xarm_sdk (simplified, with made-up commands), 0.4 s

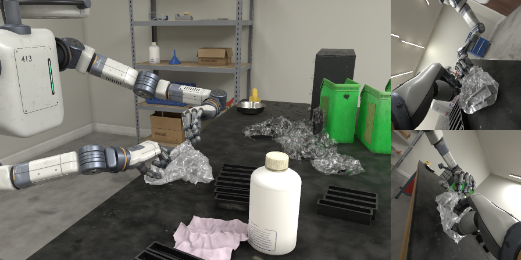R 464 42 40, 32 54 -78, 29 73 62, 18, tips 15 29 125, 23 62 125, 6 62 125, -10 40 66, -21 39 60. L 509 149 97, 22 -68 -70, 41 71 -57, 0, tips 13 -41 124, 23 -50 126, 3 -46 124, -12 -47 122, -28 -84 109. Camera 890 -741 425, -37 88 -29, 92 38 -1
right.set_servo_cartesian([464.0, 42.4, 39.9, 141.5, 4.7, 154.7])
right.set_gripper_position(164)
right.move_thumb(15.1, 28.6, 124.8)
right.move_index(23.4, 62.2, 125.3)
right.move_middle(6.0, 62.1, 125.5)
right.move_ring(-9.6, 40.3, 65.9)
right.move_little(-21.2, 39.1, 59.9)
left.set_servo_cartesian([509.0, 149.4, 96.7, -140.7, 25.9, 170.1])
left.set_gripper_position(0)
left.move_thumb(13.0, -40.9, 123.7)
left.move_index(22.6, -50.0, 125.6)
left.move_middle(3.2, -45.6, 124.2)
left.move_ring(-12.3, -46.9, 122.0)
left.move_little(-27.7, -83.7, 109.4)

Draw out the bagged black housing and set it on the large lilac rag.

right.set_servo_cartesian([470.7, 54.6, 44.4, 137.4, 8.3, 153.1])
right.set_gripper_position(136)
right.move_thumb(15.0, 31.8, 124.1)
right.move_index(23.5, 61.9, 125.6)
right.move_middle(6.0, 62.2, 125.6)
right.move_ring(-9.7, 40.3, 65.2)
right.move_little(-20.5, 39.1, 59.1)
left.set_servo_cartesian([508.9, 149.3, 96.6, -140.6, 25.9, 170.1])
left.move_thumb(17.3, -60.5, 115.7)
left.move_index(19.6, -35.7, 119.7)
left.move_middle(4.5, -41.2, 121.8)
left.move_ring(-12.3, -47.0, 122.0)
